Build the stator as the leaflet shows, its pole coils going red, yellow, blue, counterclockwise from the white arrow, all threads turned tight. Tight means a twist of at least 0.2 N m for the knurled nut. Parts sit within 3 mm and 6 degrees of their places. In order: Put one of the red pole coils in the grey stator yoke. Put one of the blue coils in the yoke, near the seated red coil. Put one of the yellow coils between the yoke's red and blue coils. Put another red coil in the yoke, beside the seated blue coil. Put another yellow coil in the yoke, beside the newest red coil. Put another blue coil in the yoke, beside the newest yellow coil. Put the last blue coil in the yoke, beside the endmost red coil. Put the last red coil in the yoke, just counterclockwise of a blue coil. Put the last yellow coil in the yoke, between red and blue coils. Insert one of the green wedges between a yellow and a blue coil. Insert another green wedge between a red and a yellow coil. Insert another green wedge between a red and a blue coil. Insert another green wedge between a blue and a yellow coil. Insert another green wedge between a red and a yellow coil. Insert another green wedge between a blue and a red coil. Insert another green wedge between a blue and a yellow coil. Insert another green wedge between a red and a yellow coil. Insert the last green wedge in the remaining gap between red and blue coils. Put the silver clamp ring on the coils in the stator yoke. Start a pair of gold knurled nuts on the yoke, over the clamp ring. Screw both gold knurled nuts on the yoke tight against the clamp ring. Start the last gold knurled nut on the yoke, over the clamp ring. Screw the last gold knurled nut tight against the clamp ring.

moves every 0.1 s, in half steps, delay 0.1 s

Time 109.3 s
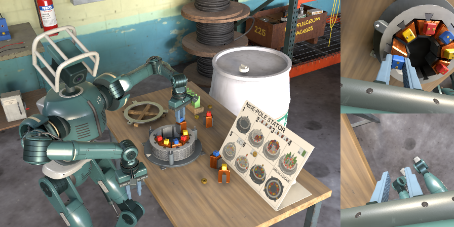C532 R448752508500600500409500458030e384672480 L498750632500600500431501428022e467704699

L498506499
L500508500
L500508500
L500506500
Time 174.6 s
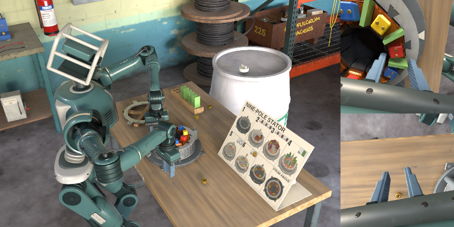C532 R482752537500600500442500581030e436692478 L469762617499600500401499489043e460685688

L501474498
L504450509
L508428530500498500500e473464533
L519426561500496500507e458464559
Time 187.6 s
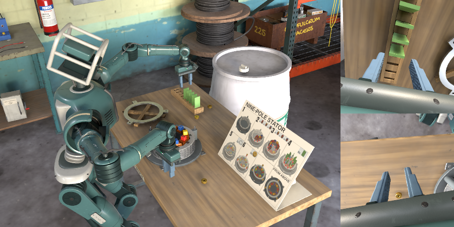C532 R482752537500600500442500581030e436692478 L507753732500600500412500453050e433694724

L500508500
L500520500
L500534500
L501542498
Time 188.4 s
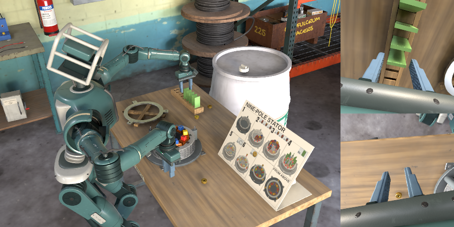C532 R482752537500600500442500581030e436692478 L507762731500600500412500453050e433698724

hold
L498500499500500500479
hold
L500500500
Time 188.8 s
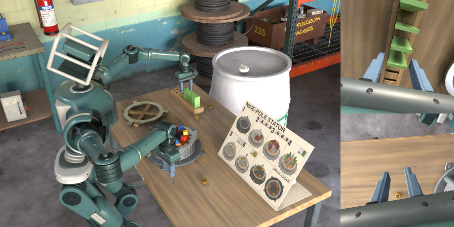C532 R482752537500600500442500581030e436692478 L507763731500600500412500453045e434698724

hold
L500500500500500500493
hold
hold
L500484500
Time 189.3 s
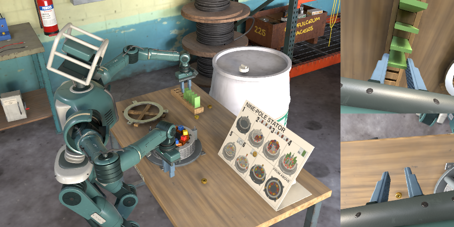C532 R482752537500600500442500581030e436692478 L507763731500600500412500453033e434698724

L500462500
L500428500e499470497
L500400500e497458494
L500380500e501454489
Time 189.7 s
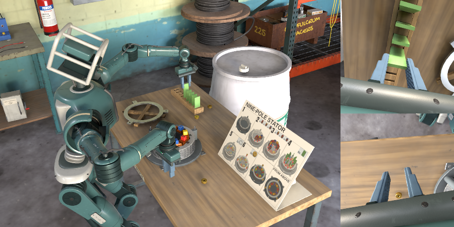C532 R482752537500600500442500581030e436692478 L507753731501600500412500453033e433695724

L498376495500496500500e502452485
L488390464500484500500
L479412427500472500500
L470440398499462502500
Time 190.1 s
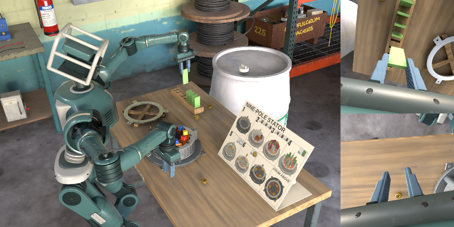C532 R482752537500600500442500581030e436692478 L506729727501600500415501447033e432685722

L466462385499456502500
L464480377499452502500e488476498
L463488374497448501500e495474493
L463494374497446501500e502476488
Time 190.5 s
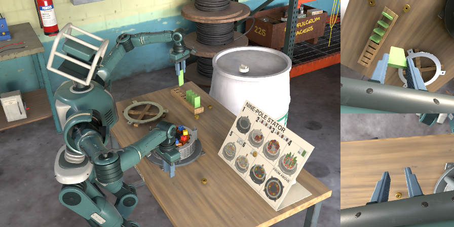C532 R482752537500600500442500581030e436692478 L501721706501600501433501426033e429680723

L463502374497446501500e510478483
L464508372496444503500e518476476
L462512371496444503500e524474470
L464516372497446501500e528472463
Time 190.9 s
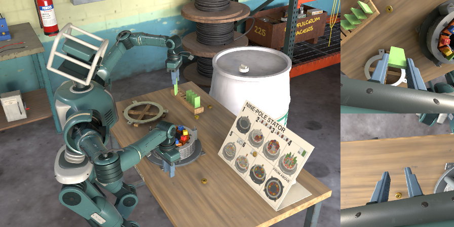C532 R482752537500600500442500581030e436692478 L493721677501600501471501404033e430675719

L463522374497448501500e532470456
L464532377497450501500e536472449
L466540380497452501500
L471548397497460501500
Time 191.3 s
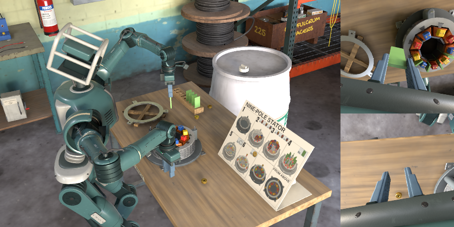C532 R482752537500600500442500581030e436692478 L486726652501600501507501400033e437668710

L477552418497470501500
L484550450497480501500
L491540475498486499500
L496524491
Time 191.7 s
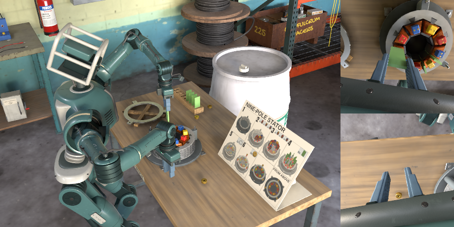C532 R482752537500600500442500581030e436692478 L482735637501600500526500404033e444667700

L499508497500498500500
hold
hold
L500512500
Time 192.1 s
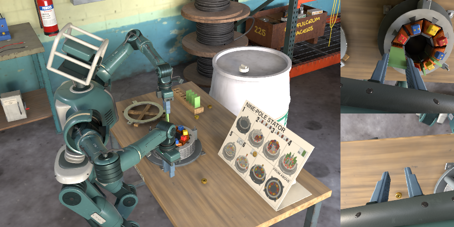C532 R482752537500600500442500581030e436692478 L482737636501600500528500404033e445668700

L500524500e505504496
L500530500e506504497
L500528500
L500524500
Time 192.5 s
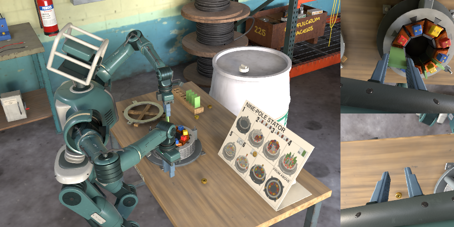C532 R482752537500600500442500581030e436692478 L482742636501600500528500404033e446668699

L500522500
L500522500
L500528500502502501500
L501534498
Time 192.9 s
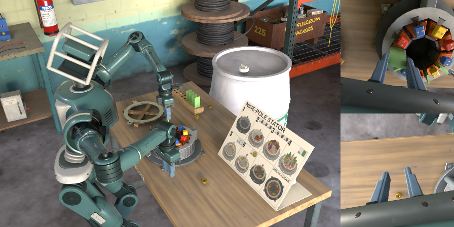C532 R482752537500600500442500581030e436692478 L482747636501600501528500404033e447670699

L501538498502500501500
L500540500
L500538500
L500534500e508510493
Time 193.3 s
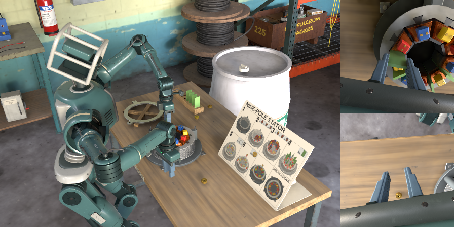C532 R482752537500600500442500581030e436692478 L482755636500600502528502404033e450674698

L500530500e507506492
L500524500
L500518500
hold
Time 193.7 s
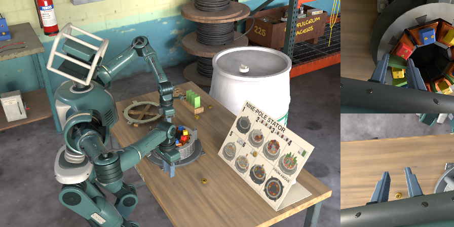C532 R482752537500600500442500581030e436692478 L482761636500600502528502404033e452676697

L500502500
L500500500
hold
L500500500500500500510
hold
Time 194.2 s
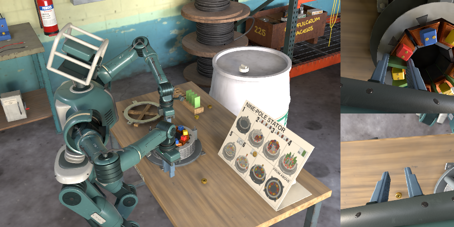C532 R482752537500600500442500581030e436692478 L482761636500600502528502404033e452676697

hold
hold
L500498500
L500484500
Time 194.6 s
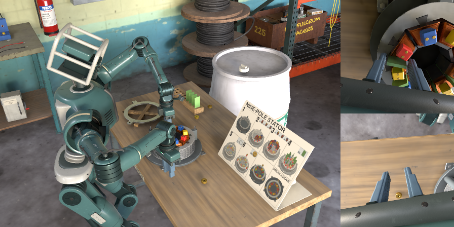C532 R482752537500600500442500581030e436692478 L482762636500600502528502404043e452676697

L502466501
L504436509500506500500
L510416524500514500507
L522424558500526500500e458484546
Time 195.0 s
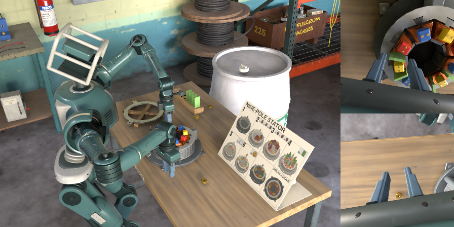C532 R482752537500600500442500581030e436692478 L482755637500600502526502404043e450674698

L533448592500538500500e454502561
L539472614500548500500e454518566
L541488619500552500500e459530562
L543498620500554500500e464534553
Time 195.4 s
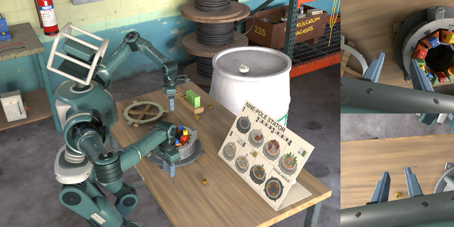C532 R482752537500600500442500581030e436692478 L489742657501600501497501400050e441674710

L543504620500556500500e468534544
L543508620500560500500e473532535
L544512618503560499500e480530528
L544514618503558499500e489528519
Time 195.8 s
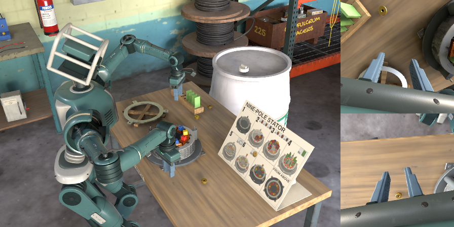C532 R482752537500600500442500581030e436692478 L497743682500600500457500410050e434681719

L542516617503558499500e494528515
L542520617501556498500e502526508
L543524616501552498500e511526501
L539528607503544499500e516524495
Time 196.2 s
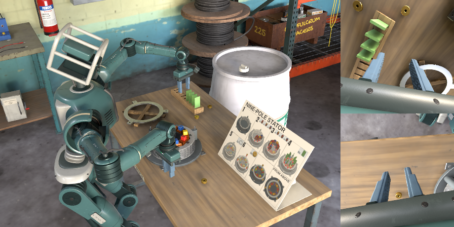C532 R482752537500600500442500581030e436692478 L505747707500600499425500433050e432687723

L535528593503536499500e524524490
L526526565501524498500e519516490
L516522537501516498500e513512493
L508512514
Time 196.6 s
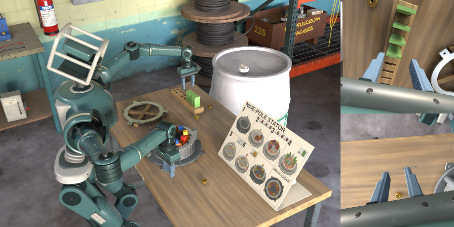C532 R482752537500600500442500581030e436692478 L510752723499600499413499450050e436691721

L504504505
hold
L501500498
hold
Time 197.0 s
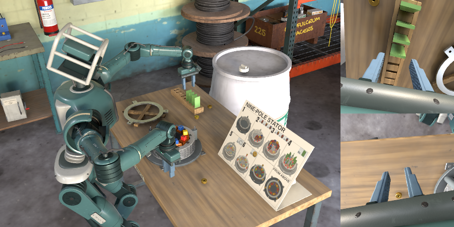C532 R482752537500600500442500581030e436692478 L511753725500600500412500453050e437692721

L501508498
L500518500
L500534500
L500542500
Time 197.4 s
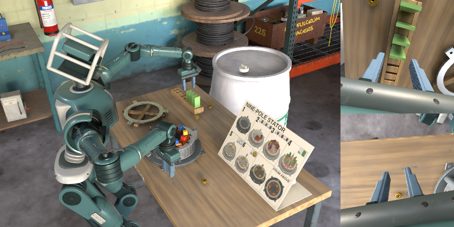C532 R482752537500600500442500581030e436692478 L511756725500600500412500453050e437693721

L500538500
L500526500
L500512500
L500504500
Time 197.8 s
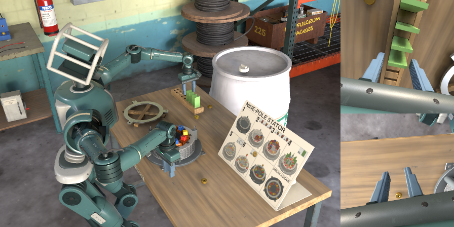C532 R482752537500600500442500581030e436692478 L511763725500600500412500453050e438696721

hold
L500500500500500500479
hold
hold
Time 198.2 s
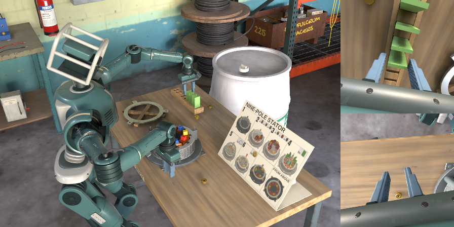C532 R482752537500600500442500581030e436692478 L511763725500600500412500453039e438696721

hold
L500500500500500500493
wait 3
L500484500
L500462500
L500428500
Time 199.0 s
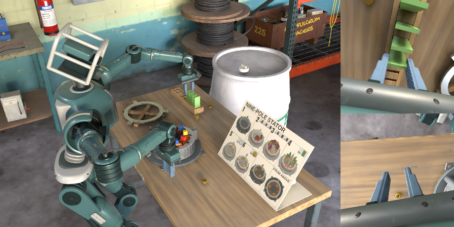C532 R482752537500600500442500581030e436692478 L511762725500600500412500453033e438696721

L500400500e499458493
L500380500e501448487
L499376493e504446481
L492394461502492501500e496454486
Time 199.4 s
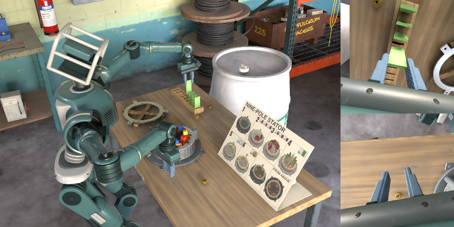C532 R482752537500600500442500581030e436692478 L511743725500600500412500453033e437688720

L484420422500482500500e492462493
L477452393499478502500e489470496
L473476380499476502500e491476495
L473496372499472502500e499480490
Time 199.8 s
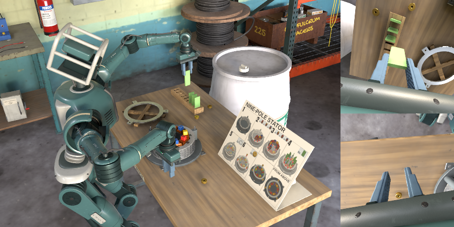C532 R482752537500600500442500581030e436692478 L509725711500600500417501445033e435680718

L473504372497470501500e506482485
L471510372497470501500e513484480
L472514370497470501500e519482474
L473518372499470502500e526482466
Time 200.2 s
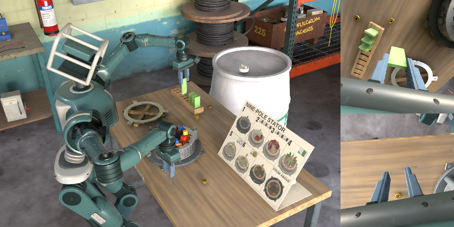C532 R482752537500600500442500581030e436692478 L504725688500600501428501431033e436676715

L473522372499470502500e532482459
L475526373498472499500e535484453
L474530375498474499500e537484445
L474532387497476501500e537488443
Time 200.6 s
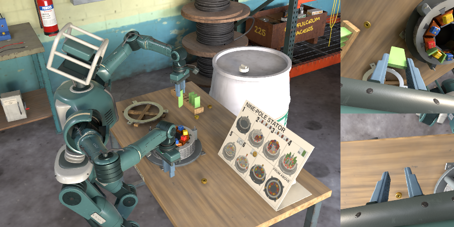C532 R482752537500600500442500581030e436691478 L499729659500600501446501416033e442672707

L478532400499480502500
L484530429497488501500
L491524458498494499500
L498514483498496499500
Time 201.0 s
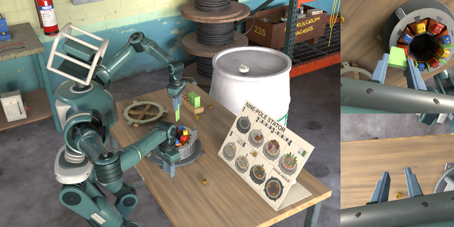C532 R482752537500600500442500581030e436692478 L494736638500600501458501409033e449670696

L498504495500498500500
L500500500
hold
L500502500
L500510500
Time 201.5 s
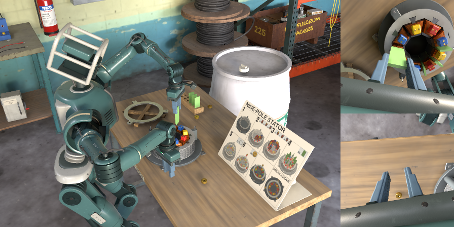C532 R482752537500600500442500581030e436692478 L494737636500600501460500408033e450671695

L497520501500502500500
L497526501
L499528502
L500524500
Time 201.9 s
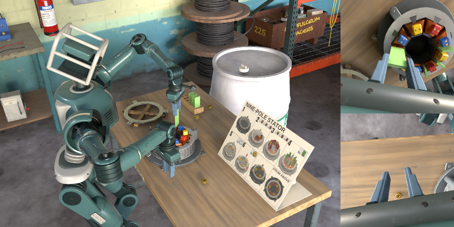C532 R482752537500600500442500581030e436692478 L494741636500600501459501409033e451672695

L500522500
L500522500e504504497
L500526500e504504497
L500532500501500498500e506508497
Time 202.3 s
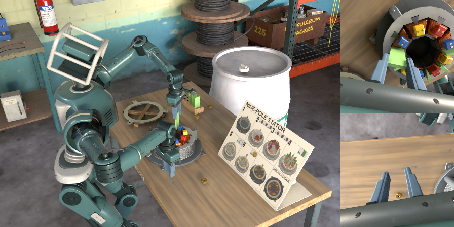C532 R482752537500600500442500581030e436692478 L494746636500600501459501409033e452674695

L498538499e507510495
L498540499e510514494
L500540500
L500536500
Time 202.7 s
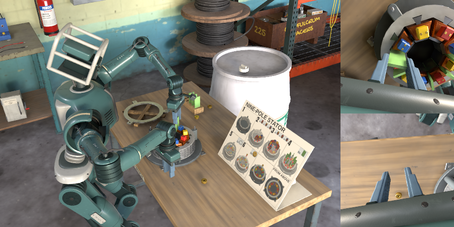C532 R482752537500600500442500581030e436692478 L494752636501600501459501409033e454676694

L500532500
L500524500
L500518500
hold
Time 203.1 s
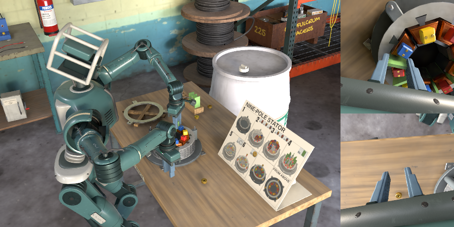C532 R482752537500600500442500581030e436691478 L494760636501600501459501409033e455680694

hold
hold
hold
L500500500500500500510
hold
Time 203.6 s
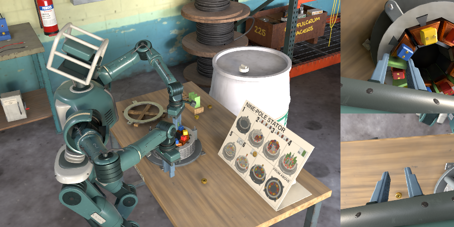C532 R482752537500600500442500581030e436691478 L494761636501600501459501409033e456680694

hold
hold
L500498500
L500482500
L501460503
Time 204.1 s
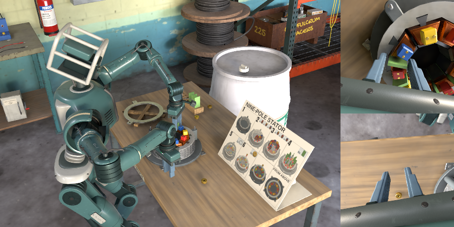C532 R482752537500600500442500581030e436691478 L494761636501600501459501409043e456680694

L504430514500504500500
L509410533500510500507e468464524
L520418571500516500500e459474544
L529444603500522500500e458496559
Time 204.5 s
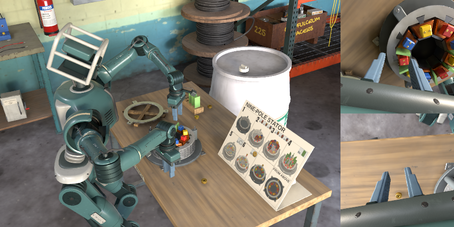C532 R482752537500600500442500581030e436692478 L495746640501600501455501411050e452675697

L535472625500528500500e459516564
L537486631500530500500e462522559
L537496631500532500500e467526550
L537502631502532501500e472526542
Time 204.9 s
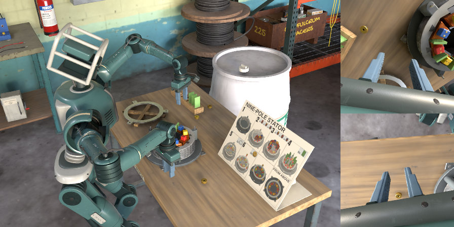C532 R482752537500600500442500581030e436692478 L502740666501600500438500421050e443677709

L537512631502532501500e480528532
L538516629501532498500e485528526
L537522631501532498500e491530520
L535528625503530499500e500532512
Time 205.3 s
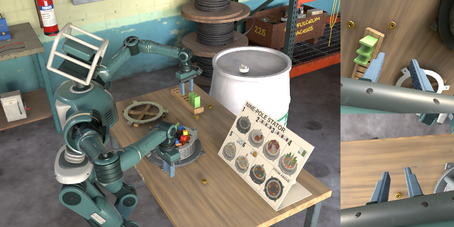C532 R482752537500600500442500581030e436692478 L508742690500600500424500435050e438682717

L531536612503524499500e510530503
L528540594503520499500e513528498
L519538564501514498500
L511532534500508500500
